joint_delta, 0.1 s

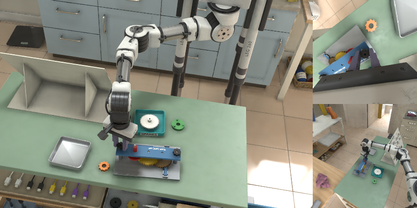R joints 64 90 -87 76 89 -92 -155, 792 -268 949, 0 -1 -100, -23 -97 1, 26. Torso joints 675. Base. Camera 1568 -28 2008, -69 -11 -72, -21 98 6

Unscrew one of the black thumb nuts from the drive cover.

R499510512509507486527474
